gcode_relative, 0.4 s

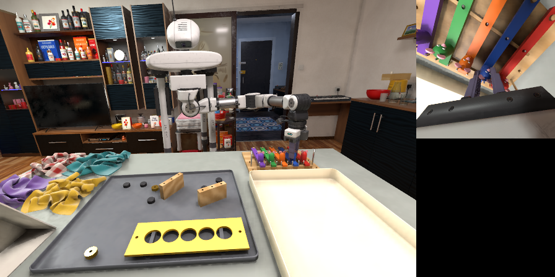R 684 370 68, 0 0 -100, -50 87 0, 23. Base. Camera 1324 -145 411, -92 21 -33, 23 97 -4

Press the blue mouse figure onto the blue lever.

G91 G1 X0.0 Y0.0 Z0.0 A0.0 B0.0 C0.0 S37.5
